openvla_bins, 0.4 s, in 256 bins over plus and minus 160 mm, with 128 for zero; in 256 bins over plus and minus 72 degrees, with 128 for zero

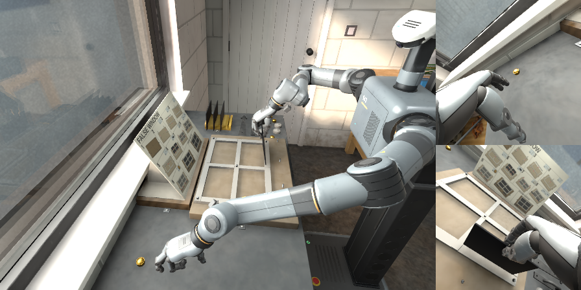R 199 -47 1111, 15 83 54, -98 5 20, 0, tips 16 40 123, 24 54 125, 6 55 125, -14 43 57. L -104 340 727, -1 82 57, 99 -7 12, 96, tips 17 13 122, 29 -106 123, 6 -107 125, -13 -40 67. Base. Camera 718, -1 -82 -57

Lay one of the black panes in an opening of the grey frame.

129 132 131 128 125 134 0 128 128 128 128 128 128 128 128 128 128 128 128 128 128 128 128 128 128 186 128 112 129 126 142 129 128 139 128 128 128 128 128 128 128
